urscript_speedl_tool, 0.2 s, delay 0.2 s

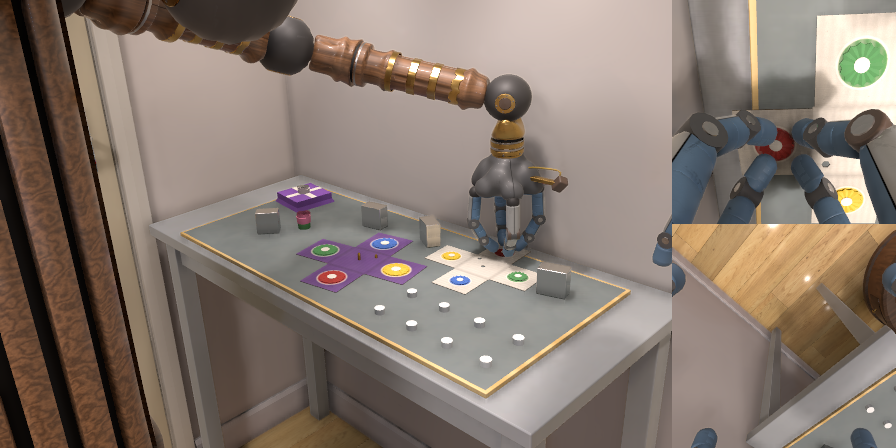R 423 356 620, 0 100 0, -65 0 76, 195, tips 0 -110 179, 109 0 179, 0 109 179, -109 0 179. L 289 559 1192, 2 100 2, -4 2 -100, 26, tips 0 23 179, 22 0 179, 0 -23 179, -23 0 179. Camera 598, -3 39 92, 100 7 0

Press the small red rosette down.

speedl(in_tool([0.000, 0.000, 0.000, 0.00, 0.00, 0.00]), a=5) # right
rq_move(0) # right
set_thumb([0.000, 0.000, 0.000]) # right
set_index([0.000, 0.000, 0.000]) # right
set_middle([0.000, 0.000, 0.000]) # right
set_ring([0.000, 0.000, 0.000]) # right
speedl(in_tool([-0.003, 0.002, 0.019, 0.00, 0.00, 0.00]), a=5) # left
rq_move(221) # left
set_thumb([0.000, 0.000, 0.000]) # left
set_index([0.000, 0.000, 0.000]) # left
set_middle([0.000, 0.000, 0.000]) # left
set_ring([0.000, 0.000, 0.000]) # left
